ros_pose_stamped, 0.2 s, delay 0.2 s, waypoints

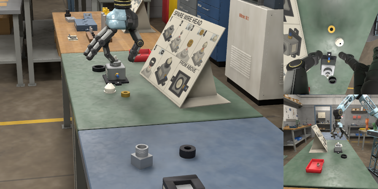R 675 -44 1008, -2 1 -100, -96 27 2, 48, tips 0 -37 176, 30 122 159, 0 34 179, -30 121 159. Camera -143 -1503 1436, 50 80 -32, 85 -52 1
pose: {position: {x: 0.6745, y: -0.0437, z: 1.0085}, orientation: {x: 0.605, y: -0.796, z: -0.009, w: 0.007}}
gripper: {position: 0.0482}
thumb: {thumb_x: 0.0000, thumb_y: -0.0371, thumb_z: 0.1761}
index: {index_x: 0.0303, index_y: 0.1220, index_z: 0.1591}
middle: {middle_x: 0.0000, middle_y: 0.0344, middle_z: 0.1787}
ring: {ring_x: -0.0303, ring_y: 0.1215, ring_z: 0.1592}

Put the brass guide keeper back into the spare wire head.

pose: {position: {x: 0.6534, y: -0.1060, z: 0.9543}, orientation: {x: 0.597, y: -0.802, z: -0.032, w: 0.021}}
gripper: {position: 0.0644}
thumb: {thumb_x: 0.0000, thumb_y: -0.0451, thumb_z: 0.1760}
index: {index_x: 0.0303, index_y: 0.1247, index_z: 0.1576}
middle: {middle_x: 0.0000, middle_y: 0.0419, middle_z: 0.1786}
ring: {ring_x: -0.0303, ring_y: 0.1241, ring_z: 0.1574}
